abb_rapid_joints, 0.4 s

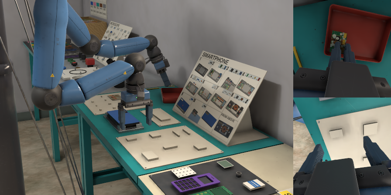R joints -5 -16 125 0 -109 -85, 329 -196 68, 0 0 -100, 100 0 0, 94. L joints 8 30 63 12 -74 -32, 689 254 64, 35 -16 -92, -39 -92 1, 11. Torso joints 702. Base. Camera -170 -1396 585, 39 87 -31, 91 -41 0
T_ROB_R: MoveAbsJ [-4.8,-15.9,124.8,-0.3,-108.7,-85.4], vmax, fine, tool0;
T_ROB_R: g_MoveTo 94.0;
T_ROB_L: MoveAbsJ [7.9,30.4,63.0,12.3,-74.2,-31.8], vmax, fine, tool0;
T_ROB_L: g_MoveTo 11.1;
Set_torso [702.4];
Set_base [0.0,0.0,0.0];

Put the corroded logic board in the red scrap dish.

T_ROB_R: MoveAbsJ [-4.7,-15.9,124.8,-0.2,-108.8,-85.4], vmax, fine, tool0;
T_ROB_L: MoveAbsJ [7.7,32.7,57.5,12.5,-70.8,-32.6], vmax, fine, tool0;
T_ROB_L: g_MoveTo 8.8;
Set_base [0.1,0.0,0.0];
